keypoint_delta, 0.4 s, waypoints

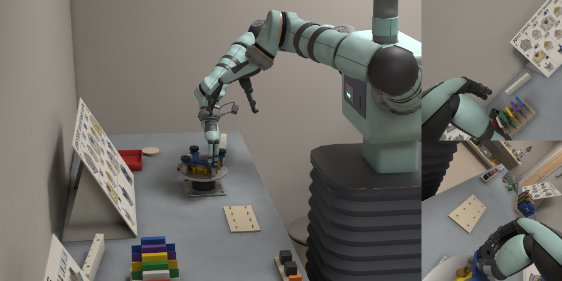R 11 745 1902, 0 100 1, -1 1 -100, 20, tips 14 24 104, 18 57 105, 3 55 105. L 49 455 1463, 0 100 0, 99 0 11, 81, tips 13 10 103, 18 -89 104, 3 -90 105. Base. Camera 859, 0 34 94, 100 0 0

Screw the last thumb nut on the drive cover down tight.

R502500501512500477487499516t501522492i498482494m501494498 L499501499 B500500500
